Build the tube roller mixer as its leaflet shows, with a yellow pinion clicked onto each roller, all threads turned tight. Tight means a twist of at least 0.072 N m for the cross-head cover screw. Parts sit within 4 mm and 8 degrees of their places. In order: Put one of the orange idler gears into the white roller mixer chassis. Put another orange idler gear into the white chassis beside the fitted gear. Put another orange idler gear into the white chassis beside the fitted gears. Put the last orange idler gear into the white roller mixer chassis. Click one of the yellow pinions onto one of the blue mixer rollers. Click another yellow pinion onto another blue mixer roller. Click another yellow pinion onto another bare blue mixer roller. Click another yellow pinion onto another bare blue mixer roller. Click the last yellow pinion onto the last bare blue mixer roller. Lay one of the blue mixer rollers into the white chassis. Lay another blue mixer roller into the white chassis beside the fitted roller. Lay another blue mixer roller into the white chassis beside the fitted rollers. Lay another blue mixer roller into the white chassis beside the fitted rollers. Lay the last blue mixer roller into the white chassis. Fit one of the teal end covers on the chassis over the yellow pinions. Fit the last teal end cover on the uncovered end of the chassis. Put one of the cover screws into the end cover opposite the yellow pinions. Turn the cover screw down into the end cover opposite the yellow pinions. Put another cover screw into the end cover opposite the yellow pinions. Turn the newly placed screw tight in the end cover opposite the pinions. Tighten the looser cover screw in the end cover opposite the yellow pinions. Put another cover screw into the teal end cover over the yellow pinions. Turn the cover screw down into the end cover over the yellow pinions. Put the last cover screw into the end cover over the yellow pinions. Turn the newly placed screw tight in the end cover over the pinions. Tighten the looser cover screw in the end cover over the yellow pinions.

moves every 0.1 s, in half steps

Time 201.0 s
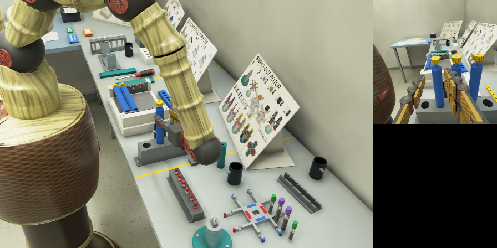C535 R487666489459524588591505541040e470556445

R496568505519508498500
R498546504512506499500
R495528504507504500500
R497510502
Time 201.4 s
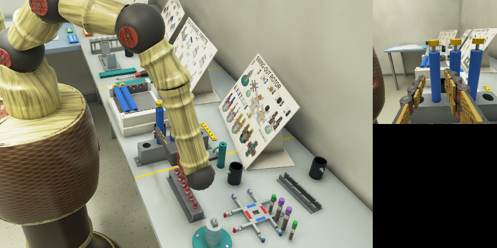C535 R487677489463514592593500538040e474570442

R497502502
R498498501e495512504
R498498501500500500500e497508502
Re498508501
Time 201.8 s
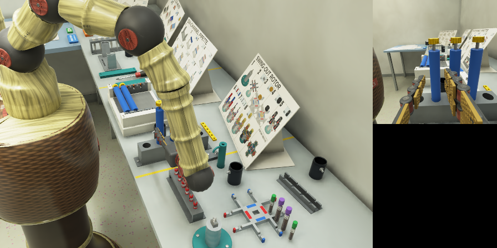C535 R487677490463514592593500537040e474571442

hold
R494498509
R490500523
R482502539
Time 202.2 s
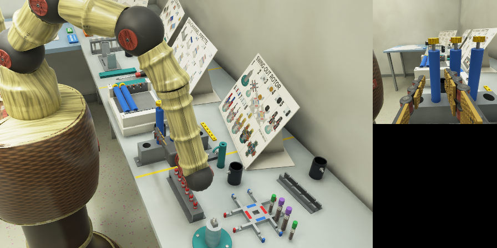C535 R486678491463514592593500537040e474571443

R478502550
R478502547
R484502532
R491500517
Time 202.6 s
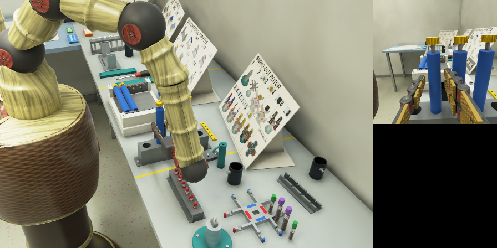C535 R483679500463514592593500537040e474570448

hold
hold
R497496500500500500478
hold
hold
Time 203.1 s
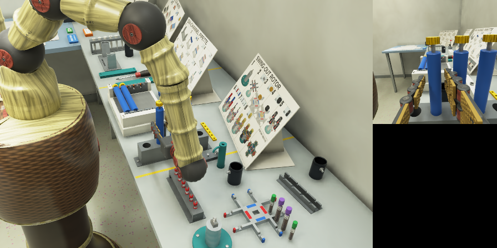C535 R483679500463514592593500537040e474570448

hold
hold
hold
hold
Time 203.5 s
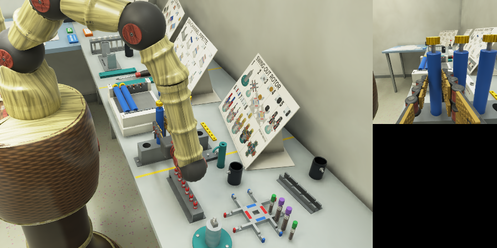C535 R483679500463514592593500537027e474570448

hold
hold
hold
hold
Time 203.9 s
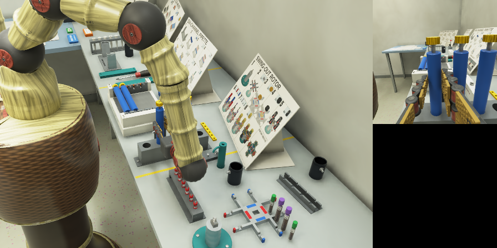C535 R483679500463514592593500537027e474570448

hold
hold
R497498502
R496498505
hold
R495498504
R495498504
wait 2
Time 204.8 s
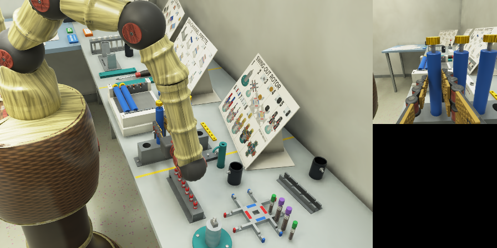C535 R482679501463514592593500537027e474570448

R495480504
R495460504
R497428502
R497410502
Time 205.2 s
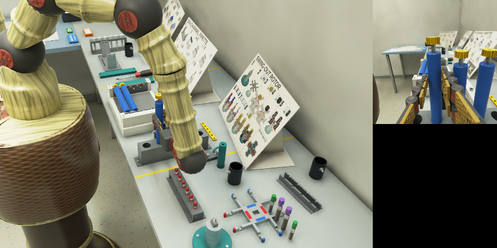C535 R482670501463515592593500537027e472564449

R498408501
R497422500
R499446498
R500466500
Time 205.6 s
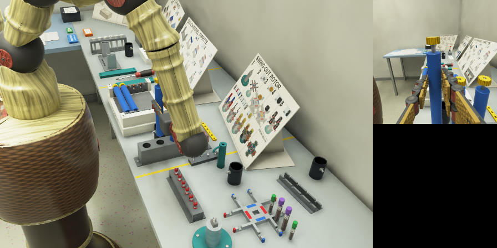C535 R482656501463514592593500537027e467551451

R498482501
hold
hold
hold
R496480501
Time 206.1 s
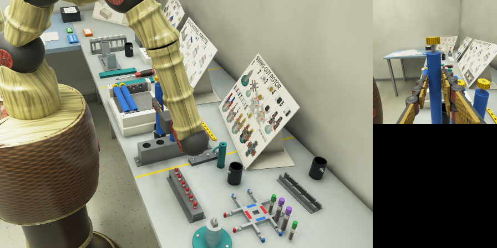C535 R482655501463514592593500537027e466550451

R496460505497500500500
R499434526489496499500
R497424552477490500500
R494440588462484499500
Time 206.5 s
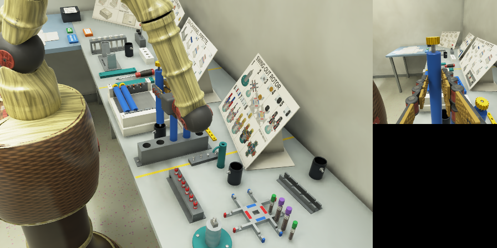C535 R483645505461521590592503540027e460538457

R489468614450480501500
R483492626446478501500
R478504625443478501500
R471516620443478501500
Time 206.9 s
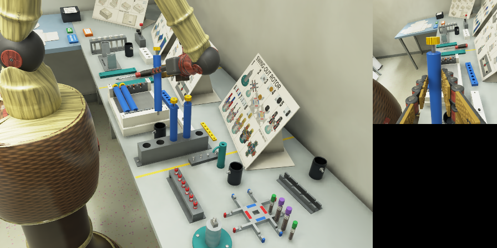C535 R479642532447553566584523549027e452524479

R464524618442478499500
R456534614442478499500
R453542609443478498500
R448548603444480500500
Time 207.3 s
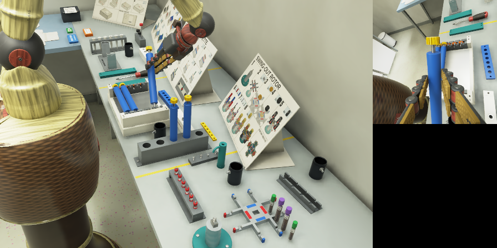C535 R471650556439573530576544549027e448522502

R444554598446480501500
R442558592446480501500
R440562586444478500500
R438564577447480500500
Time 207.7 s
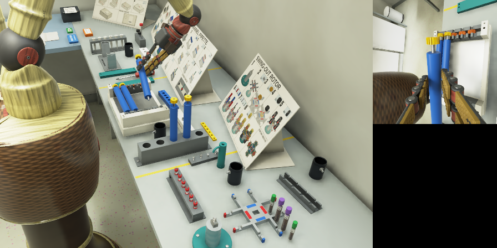C535 R460662575437577490568562539027e448533528

R440566569452482499500
R447572553460486500500
R460572540470488500500
R476568521483494501500
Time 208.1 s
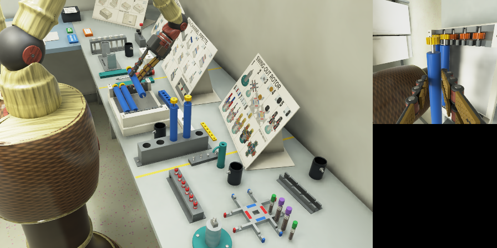C535 R450677586439570463565571528027e446552551

R487560510492498499500
R494544499497500500500
R498526497
R499510498
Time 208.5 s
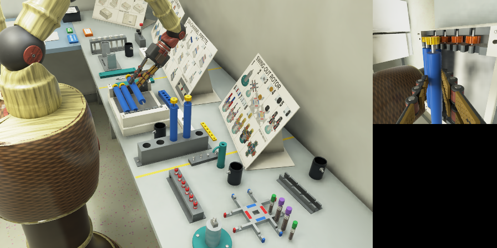C535 R449686587439569461564572526027e447561556

hold
hold
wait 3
R499496496
R501494494
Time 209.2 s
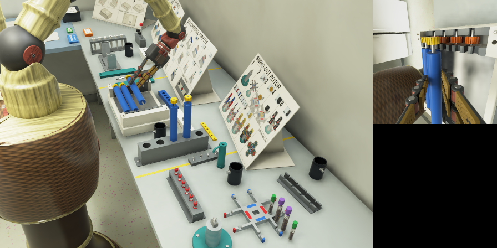C535 R449686587439569461564572526027e447561556

R502494493
hold
hold
hold
R498510497
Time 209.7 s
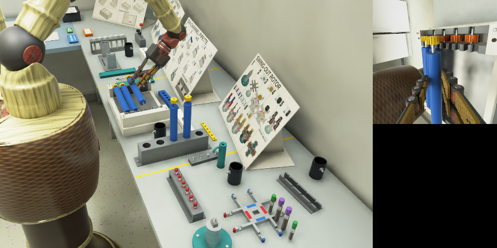C535 R450686586439569461564572526027e447561556

R498524497
R498532497
R499528498
R499522498
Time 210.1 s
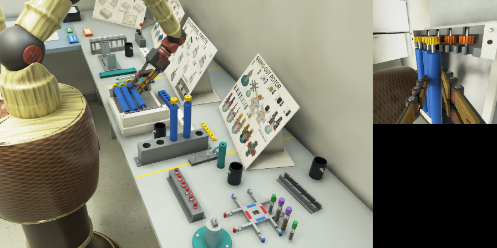C535 R450692586439569461564572526027e448566557

R498516497500500500510
R498506497500500500507
R498500497
hold
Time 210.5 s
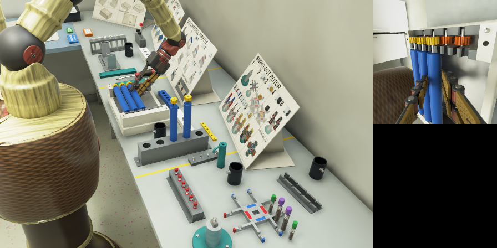C535 R450695586439569461564572526030e449567558

hold
hold
hold
hold
R510484503
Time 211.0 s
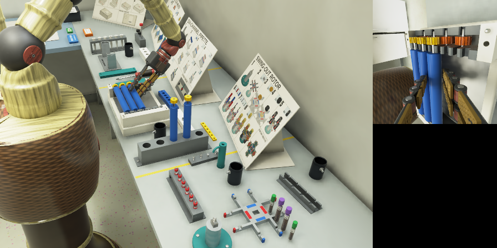C535 R450694586439569461564572526034e449568558

R520466510
R525438513
R520418507502500499507
R521398481509502498500
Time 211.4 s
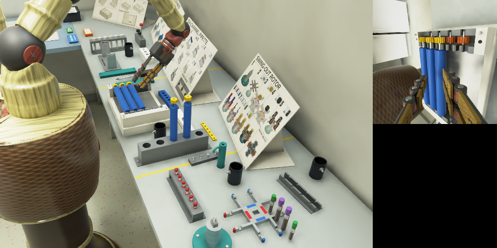C535 R454682589439570462565571527034e449562556

R525394448517506499500
R538408415528512501500
R547430396534514502500
R551448385538516501500
